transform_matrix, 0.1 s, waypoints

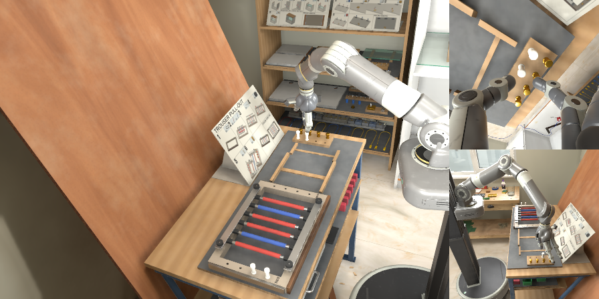R 517 -465 970, 1 -5 -100, 25 -97 5, 28, tips 0 -27 175, 30 125 157, 0 25 178, -30 125 157. Base. Camera 372 1226 2060, 26 -78 -58, -97 -23 -12
matrix: 0.967 0.253 0.012 0.517 0.254 -0.966 -0.048 -0.465 -0.001 0.049 -0.999 0.970; gripper: 0.028; thumb: 0.000 -0.027 0.175; index: 0.030 0.125 0.157; middle: 0.000 0.025 0.178; ring: -0.030 0.125 0.157
base: 0.000 0.000 0.000

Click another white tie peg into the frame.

matrix: 0.967 0.253 0.016 0.518 0.253 -0.966 -0.053 -0.464 0.002 0.055 -0.998 0.970; ring: -0.030 0.124 0.157
